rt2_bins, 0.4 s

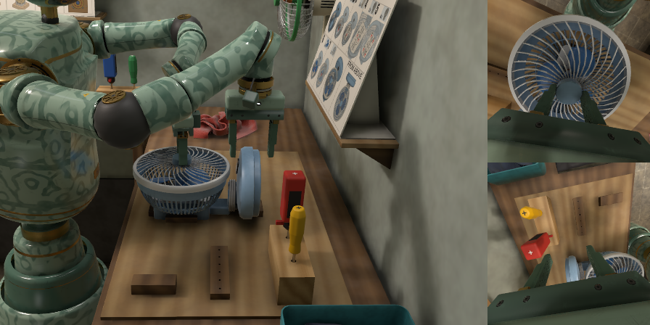R 536 -290 286, -1 -1 -100, -100 -5 1, 66. L 383 -65 170, 0 -1 -100, -13 99 -1, 47. Base. Camera 449 -1219 700, 7 90 -43, 100 -6 4

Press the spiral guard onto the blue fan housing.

0 128 128 128 128 128 128 102 128 128 120 128 128 128 170 128 128 128
